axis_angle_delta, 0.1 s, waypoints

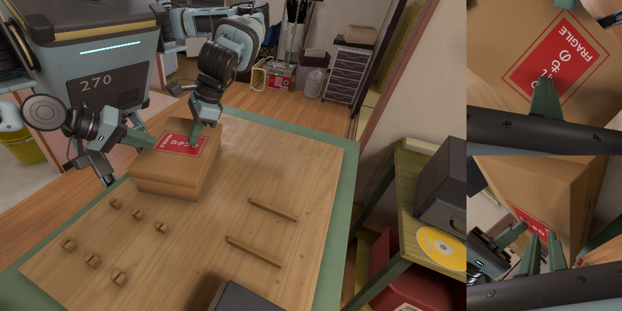R 416 -79 122, 32 76 -57, -57 -33 -75, 12. L 472 15 111, -16 -30 -94, -87 50 -1, 0. Base. Camera 873 -297 477, -49 59 -64, 75 66 4

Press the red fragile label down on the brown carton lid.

right position: -0.5 -1.0 0.2; rotation: -0.79 0.58 -0.21 0.8
left position: 0.0 0.0 -0.5; rotation: 0.60 0.12 -0.79 0.7; gripper: 0.0
base: 0.0 0.0 0.0
